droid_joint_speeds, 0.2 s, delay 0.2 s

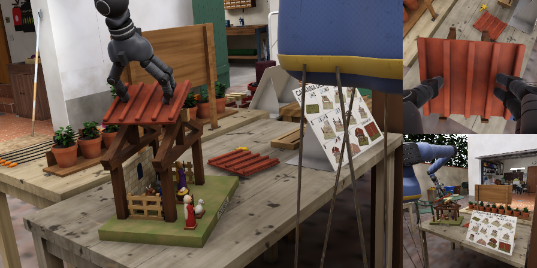R joints 106 -11 -116 102 -84 6 -11, 617 144 350, 20 -37 -91, -87 -50 1, 98, tips 0 -62 177, 15 59 178, -15 59 178. Torso joints 907. Base. Camera -355 817 554, 73 -63 -26, -67 -73 -9

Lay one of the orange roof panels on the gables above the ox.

[0.06, -0.29, -0.30, -0.15, 0.31, 0.15, 0.07, 0.45, 0.000, 0.000, 0.000, 0.000, 0.000, 0.000, 0.000, 0.000, 0.000, -0.006, 0.000, 0.000, 0.00]
